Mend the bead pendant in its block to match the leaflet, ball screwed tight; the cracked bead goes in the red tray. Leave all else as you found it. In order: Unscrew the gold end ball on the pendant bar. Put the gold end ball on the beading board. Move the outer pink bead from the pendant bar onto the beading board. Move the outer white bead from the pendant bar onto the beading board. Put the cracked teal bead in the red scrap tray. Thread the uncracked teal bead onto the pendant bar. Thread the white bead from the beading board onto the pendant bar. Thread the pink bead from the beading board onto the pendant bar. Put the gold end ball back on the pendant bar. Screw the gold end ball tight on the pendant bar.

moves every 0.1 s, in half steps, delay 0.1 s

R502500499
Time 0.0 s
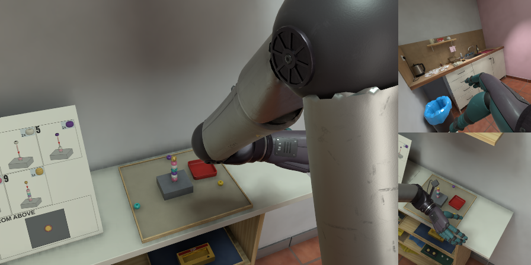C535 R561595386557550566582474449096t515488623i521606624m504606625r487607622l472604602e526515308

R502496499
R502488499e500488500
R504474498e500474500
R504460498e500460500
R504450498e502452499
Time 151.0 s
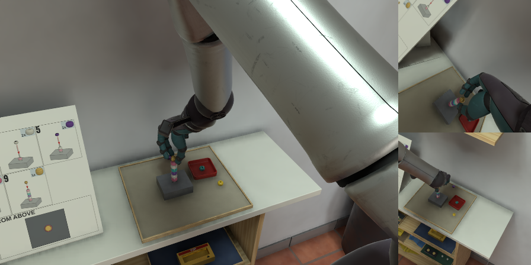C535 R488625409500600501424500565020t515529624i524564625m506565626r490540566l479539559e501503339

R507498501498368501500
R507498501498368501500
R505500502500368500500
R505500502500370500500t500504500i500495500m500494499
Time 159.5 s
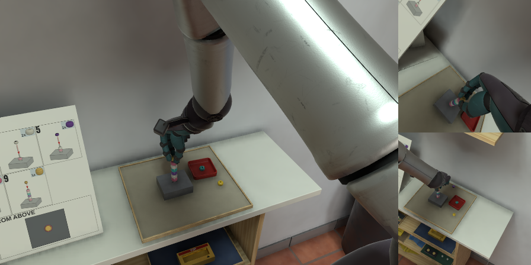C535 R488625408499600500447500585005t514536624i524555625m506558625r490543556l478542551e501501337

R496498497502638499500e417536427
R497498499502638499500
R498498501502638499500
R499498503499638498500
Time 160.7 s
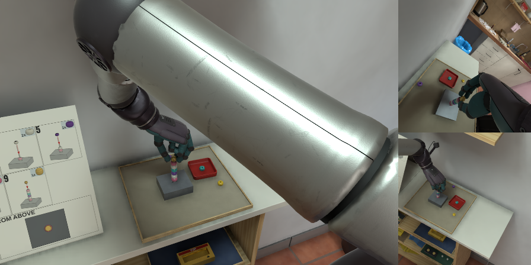C535 R487625409500600500597500524014t515533624i524560626m506563625r490542556l478542551e484520332

Ri500501500r500499503l501499506
Rr500500502l501499504
Rr500500502
R504498500m501500500r500500502l500500502
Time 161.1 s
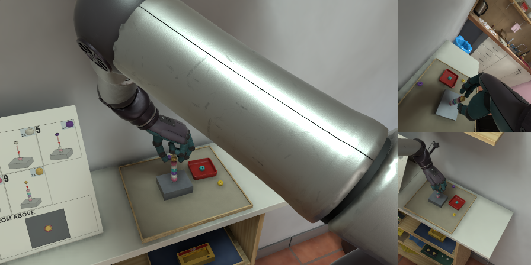C535 R487625409500600500597500524021t515529624i524566625m506565625r490540561l479540557e484520332

R505498502r500500502l500500501
Rr500500502l500500501
Rr500500502
Rr500500502
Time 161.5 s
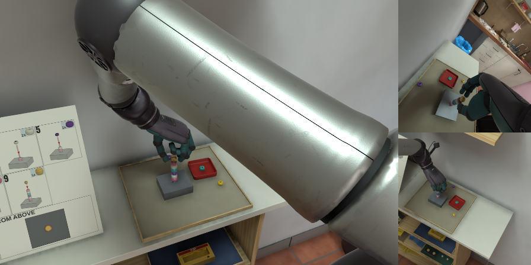C535 R487625409499600500597500525021t515529624i524565625m507565625r490540564l478539559e484520332

hold
R502500499500496500500
R503500496500470500500
R503498496500438500500
R502496495502404499500
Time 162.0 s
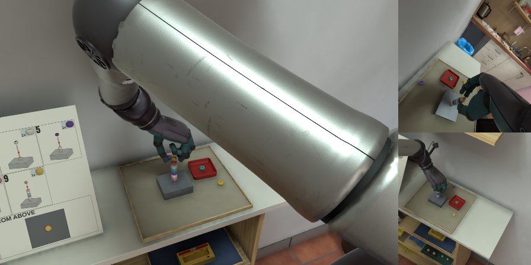C535 R487625409500600500594500534021t515529624i524565625m507565625r490540566l478539559e484519331

R503496496502382499500
R503498496502372499500
R503498496500368500500
R503498496500368500500
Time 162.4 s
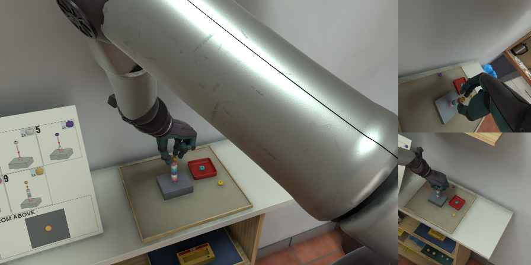C535 R487625409500600500551500586021t515529624i524565625m507565625r490540566l478539559e484509324

R505498497501366502500
R505498497501366502500e579466568
R508498498501366502500e596476586
R505498497499368503500e597490588
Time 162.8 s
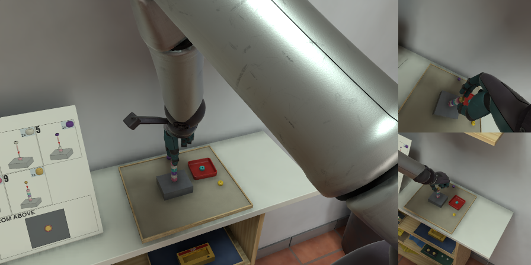C535 R488625409501600500474500597021t515529624i524565625m507565625r490540566l478539559e493502330

R506498499499370503500
R506498499499370503500
R508500498498368501500
R507500501498368501500
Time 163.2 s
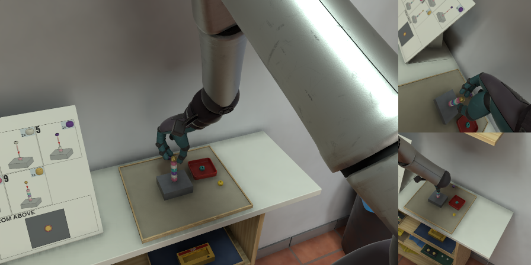C535 R488625409500600501413499550021t515529624i524565625m507565625r490540566l478539559e508502344

R507500501497368499500
R505500502500368500500
R505498502500368500500t500504500i500495500m500496500
R504498503500380500500
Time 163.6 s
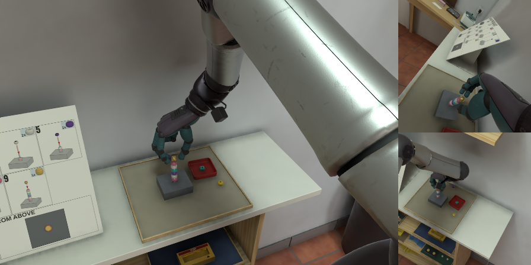C535 R488625409500600501404500472021t515529624i524565625m507565625r490540566l478539559e512513353

R503498501499398498500i500495500m500495500
R503500501499434498500t500503500i500494500m500495500
Rt500503500i500495500m500495500
Ri500494499m500498500
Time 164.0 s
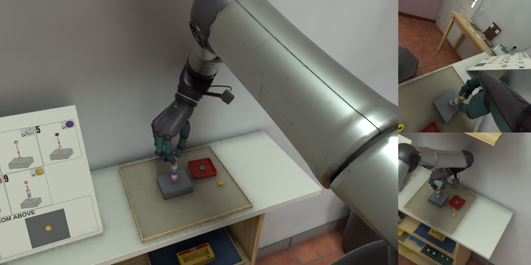C535 R488625409500600500433500426010t515533624i524558626m507559625r490540566l478539559e511525358

Rt500503501i499499500m500501500
Rt501500500i499498499m499498499
R502500499500506500500t501504499i499496499m499496499r500500499l501500499
R502500499500532500500t500502499r500500497l501500497
R502498499500566500500t500503499
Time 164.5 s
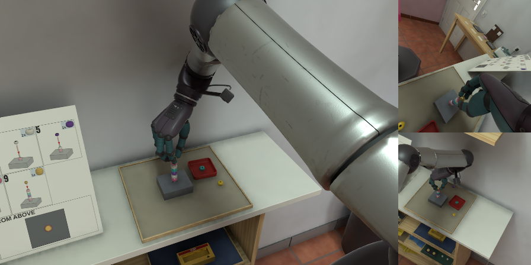C535 R488625409500600500434500425007t515535624i524557626m506558625r490540566l479539559e511526358

R504498500500600500500t500504499r500500497
R504498498501622502500t500505498r500500497l500500498
R504498498501632502500l500500498
R504498498501636502500m500497498r500501497l500500498
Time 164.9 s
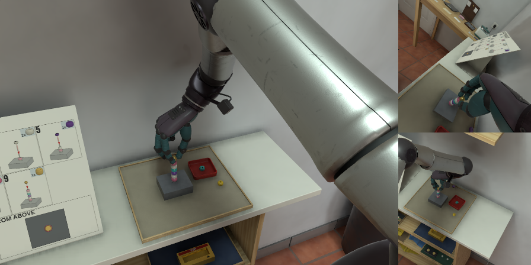C535 R488625409500600500406500467006t514536624i525556626m506557626r490540562l479540556e511516355

R504498498500636500500t502504499l500501498
R504498498500636500500m500496499
R502498499501634497500t503503500r500501499
R503498496499634498500m500499500r500501500
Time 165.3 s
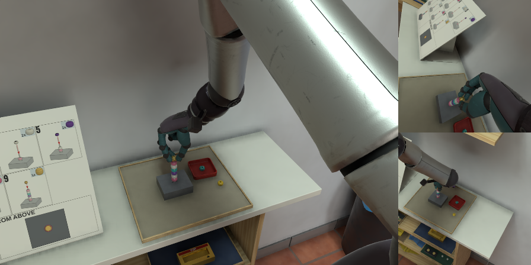C535 R488625409499600500411499546005t513535624i525556626m506556625r490541559l478540554e509504346

R502500495499634498500t504505499i498496499
R500500496499634498500t504507498
R499500498501636497500i498495498m500499499
R500500500501632497500t502505499i499497499r500500499
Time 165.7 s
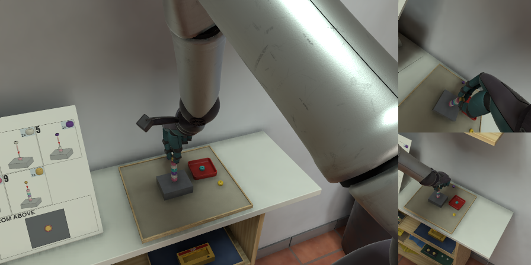C535 R488624409499600499472500596006t514535624i524556626m506556625r490542559l478541553e498500334

R502500499502604499500t501501500i500499500m500499500r500500499e436542452
R502500499502572499500t500499500i500502500m500501500r500500501
R504500500502538499500t500497500i500504500m500502500r500500501
Rt500495500i500506500m500505500
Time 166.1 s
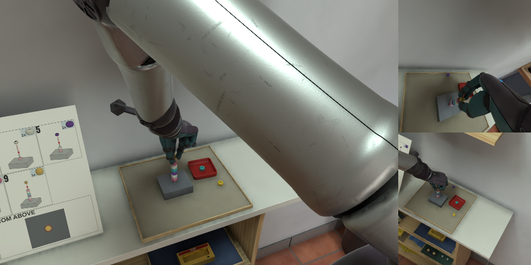C535 R488625409499600500538500593007t513534624i524556626m506557625r490542559l478541553e486506324

Rt501493500i500510500m500507500r500500502l500499502
Rt502496500i500508500r500498503l501498503
Rt501499500i500504500r500498504l501498503
R502498499500494500500t501501500r500498503l501499503
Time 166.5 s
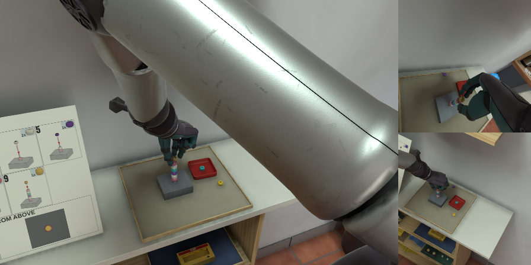C535 R488625409500600501544500590021t514528624i524565626m506564625r490541561l479539555e485508323

R502498499500468500500i500499500r500500502l500500502
R504498498500436500500r500500502
R504498498500404500500l500500501
R504498498500384500500r500500502l500500501
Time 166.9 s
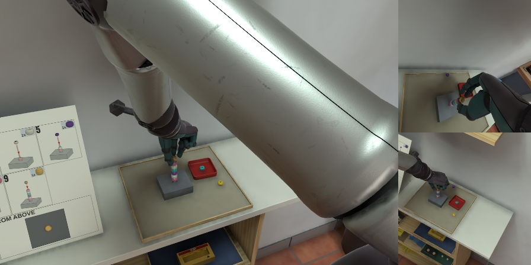C535 R488625409500600500529500596021t515529624i524565626m506565625r490540564l479538558e486506324

R504498498500376500500e597464583
R506498499499374503500l500501501e614472595
R505498497499378503500
R505498497499380503500
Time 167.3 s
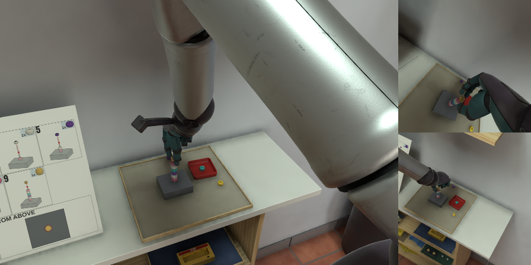C535 R488625409501600501460500592021t515529624i524565626m506565625r490540566l479539559e500500336

R504498498499378503500
R504500500498372501500
R505500497498368501500
R506500499498368501500
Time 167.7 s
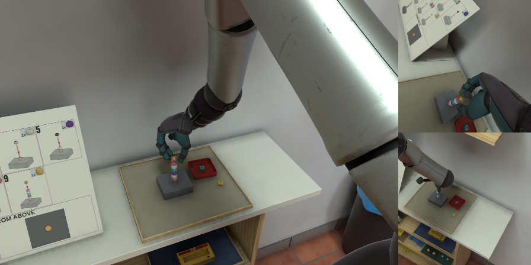C535 R488625409500600501409499541021t515529624i524565626m506565625r490540566l479539560e513503348

R504500500500368500500
R504500500499368498500t500505500i500494500m500495500
R502500499499380498500
R502500499499398498500i500493499m500495500
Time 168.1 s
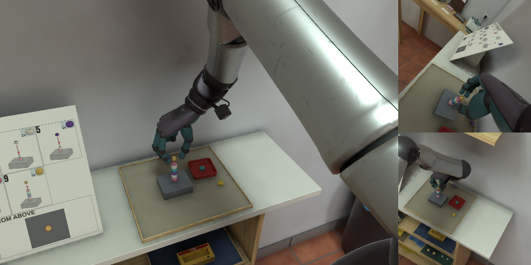C535 R488625409500600501407500463019t515530624i524564626m506564625r490540566l479539560e514515356

R502498499498434501500t500504500i500493499m500495500
R500498500t500504500i500494500m500495500
R502498499500490500500t500504500i499500500m501500500
Rt500501499i499498499m500499499
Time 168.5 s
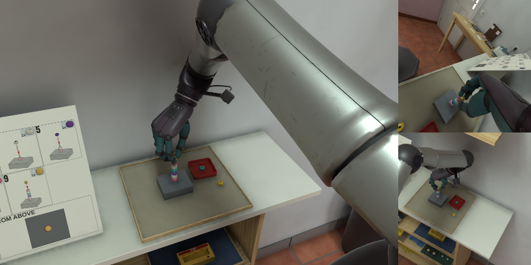C535 R488625409499600500434500425008t515535624i525557626m506558626r490540566l479539560e513525359

Rt501508497i498494497m500495497r500501498l500500499
Rt501514495i498490497m499491496r500500497l500500497
Rt502518493i498488496m499490495l501500497
Rr500500497
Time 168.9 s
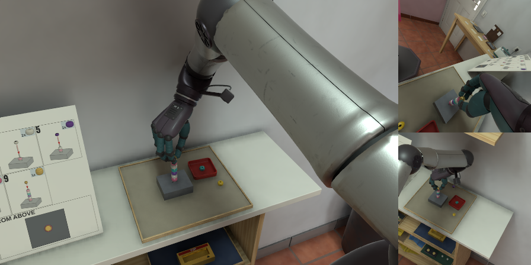C535 R488625409500600500434500425005t515536624i524557626m506557625r490540565l479539558e513526359

Rr500500497l501501498
Rm500492497l500500498
Rr500500497l500500498
Rr500500497l500500498
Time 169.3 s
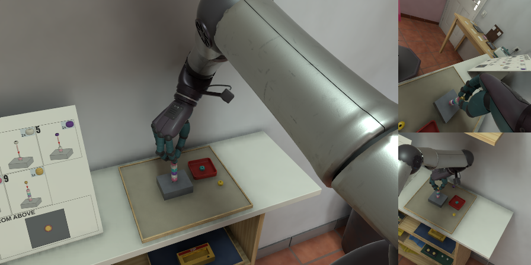C535 R488625409500600500434500425003t515538623i525556626m505556624r491540561l479540555e513526359

hold
R502500499500504500500r500501497l500501498
R502500499500530500500
R504500498500560500500
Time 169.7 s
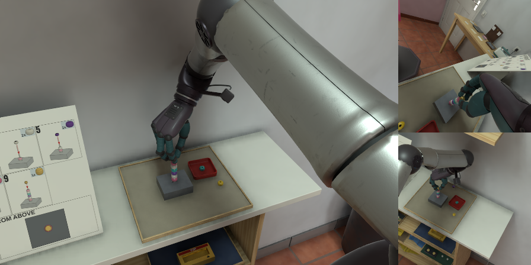C535 R488625409500600500434500425003t515538623i525556626m505556625r491540558l479540553e513526359

R505498497500592500500r499501499l500501499
R505498497500612500500
R504498496500624500500
R503498496500622500500t504512496i498493497m500493497r500501499
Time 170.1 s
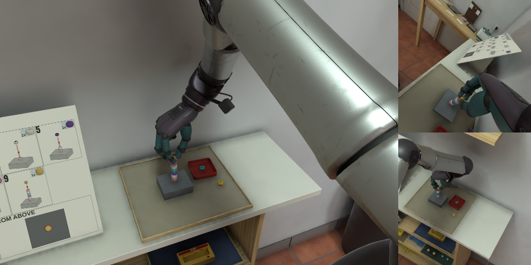C535 R488625409500600500407500463003t513538623i525555625m506557625r490541557l478541552e514516356

R503498496500598500500t502504499i499499499m500497499r501500500
R502500499500566500500t502498501i500503501m500501500
R502500499502534499500t503496501i500506501m500502500r500499500
Rt503494500i501507500m500503499
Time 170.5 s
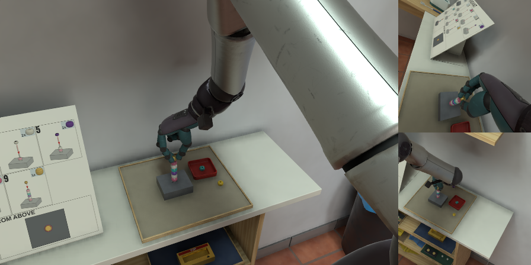C535 R488625408500600499403500523004t510538623i524554625m506559626r491541556l478542551e513505350

Rt503492500i500510499m500506499r499500503l501498503
R502498499t502494501i500509500r500499504
R502498499500500500500i499506500m500503500r500502505l500498505
Ri499500500r500500506l500499504
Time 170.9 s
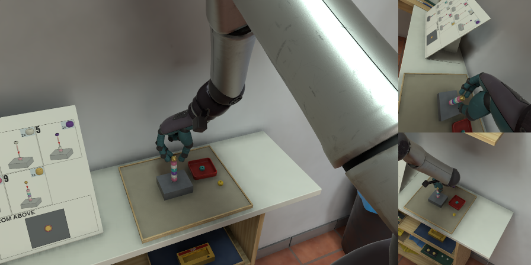C535 R489625409500600500404500529020t514530624i525565625m506565625r490541559l479540554e513504349

Ri499498500l500500504
Rm501499500r500498503
Rr500500502l500500502
R499498498r500500501
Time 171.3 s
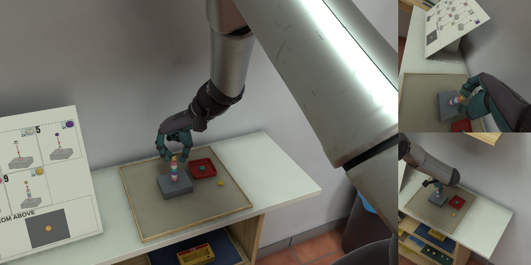C535 R489625409500600500404500529021t514529625i524565625m506565625r490540565l479539559e513504349

R498498496
hold
hold
hold
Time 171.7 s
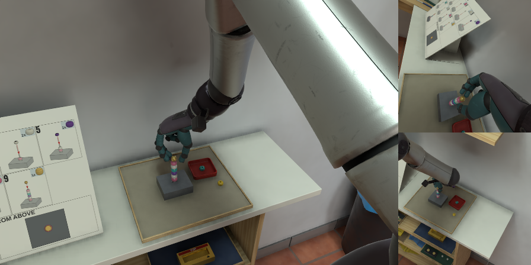C535 R488625409500600500404500529021t514529625i524565625m507564625r490540566l478539559e513504349

R502500499500468500500
R502500499500434500500
R503500501500398500500
R503498501500380500500t501506500i500496500m500495500
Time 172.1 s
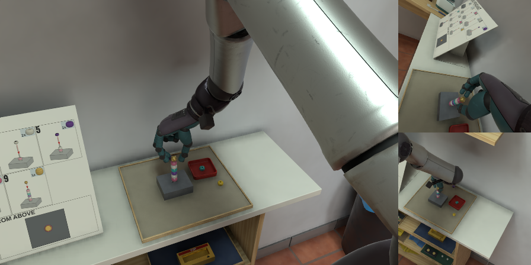C535 R488625409500600501400500506021t514529625i524565625m507564625r490540566l478539559e513507351

R503498501500382500500
R503500501498396501500i500496500m500495500
R502500499498432501500t500505500i500496500m500495500e502554521
Rt500505500i500496500m500495500
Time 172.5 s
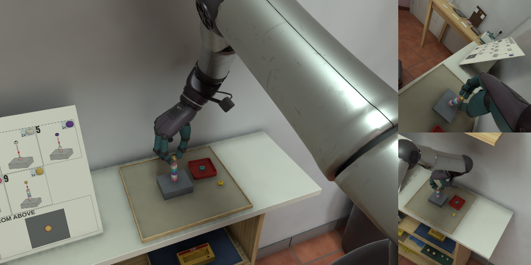C535 R488625409500600501418500443011t515534625i524561625m507559625r490540566l478539559e513519357

R501498497500490500500t500501500i500496500m500495500
Rt500500499i500495500m500501500
Rt500507498i500499500m499497499
R502500499500504500500t501516495i499496498m499494497r500500498l501500498
